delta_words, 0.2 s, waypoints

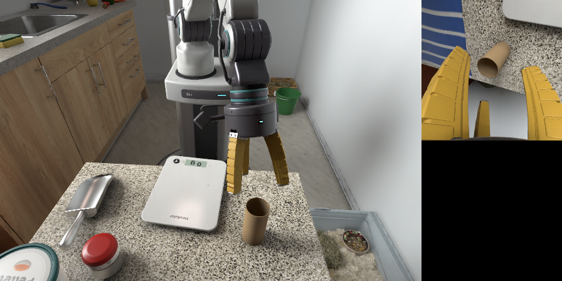R 78 335 313, 9 92 -39, -21 40 89, 78. Camera 473, 0 60 80, 100 0 0

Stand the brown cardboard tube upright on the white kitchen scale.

R right 1 down 16 near 6 tipaway 0 close 1
